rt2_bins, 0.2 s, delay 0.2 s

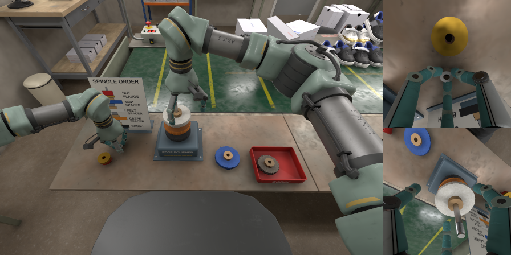R 507 30 998, 1 0 -100, -1 100 0, 113, tips 0 -65 147, 56 32 147, -56 31 147. L 485 303 802, -1 0 -100, -1 100 0, 19, tips 0 17 146, 16 -9 146, -15 -8 145. Base. Head 0 50. Camera 104 4 1385, 64 0 -77, 0 -100 0

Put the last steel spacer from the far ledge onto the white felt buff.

0 114 96 108 128 129 128 50 128 128 128 128 128 128 128 128 128 128 118 166 128 128 128 248 128 128 128 128 128 128 128 128 128 128 128 128 128 128
